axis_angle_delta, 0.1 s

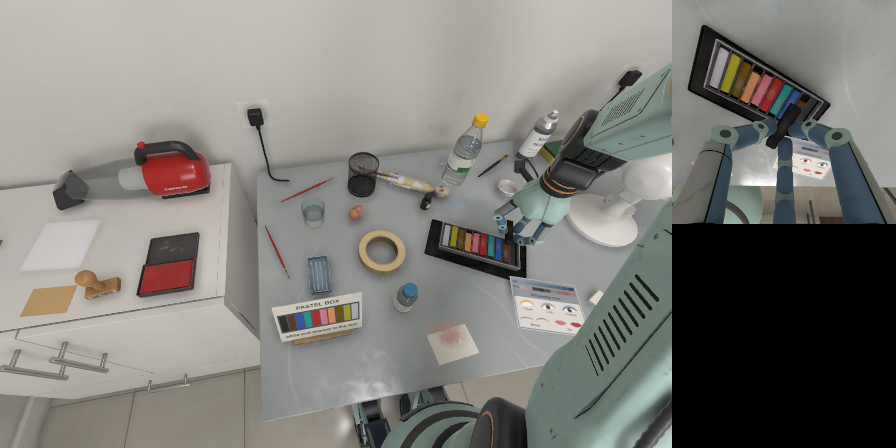R 322 -251 98, -1 0 -100, -49 -87 0, 14, tips 0 -18 146, 11 8 144, -11 8 144. Base. Head -10 56. Camera 53 198 635, 55 -10 -83, -17 -98 0

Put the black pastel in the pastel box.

position: -0.2 -0.7 -0.6; rotation: -0.37 0.92 0.11 4.7; gripper: 0.0; thumb: 0.0 0.5 -0.2; index: -0.1 -0.4 -0.1; middle: 0.2 -0.3 -0.1
base: 0.0 0.0 0.0
